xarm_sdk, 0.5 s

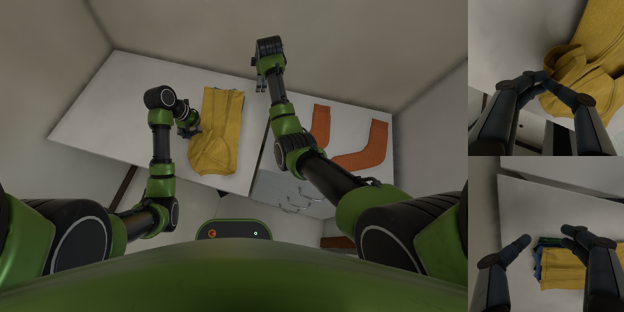R 737 -114 897, 0 0 -100, -100 -1 0, 46, tips 0 -32 145, 12 31 146, -12 31 146. L 507 179 856, 3 12 -99, 6 -99 -12, 0, tips 0 4 142, 12 -6 145, -12 -6 145. Base. Camera 94 0 1572, 40 0 -92, 0 -100 0
right.set_servo_cartesian([737.3, -114.1, 897.5, 180.0, -0.2, -89.7])
right.set_gripper_position(309)
right.move_thumb(0.0, -32.0, 145.3)
right.move_index(11.5, 31.0, 146.3)
right.move_middle(-11.5, 30.7, 146.4)
left.set_servo_cartesian([506.9, 179.0, 856.5, -173.3, -1.9, 3.4])
left.set_gripper_position(0)
left.move_thumb(0.0, 3.9, 142.1)
left.move_index(11.5, -6.0, 144.5)
left.move_middle(-11.5, -5.6, 145.0)
base.move(0.0, 0.0, 0.0)

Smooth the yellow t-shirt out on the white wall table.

right.set_servo_cartesian([737.4, -114.0, 897.5, 180.0, -0.2, -89.7])
right.move_thumb(0.0, -32.3, 145.3)
right.move_index(11.5, 31.2, 146.3)
right.move_middle(-11.5, 30.2, 146.4)
left.set_servo_cartesian([472.8, 133.2, 878.8, -167.0, -2.0, -4.1])
left.move_thumb(0.0, -6.0, 138.0)
left.move_index(11.5, 4.0, 141.1)
left.move_middle(-11.5, 4.3, 141.0)
base.move(0.0, 0.1, 0.0)
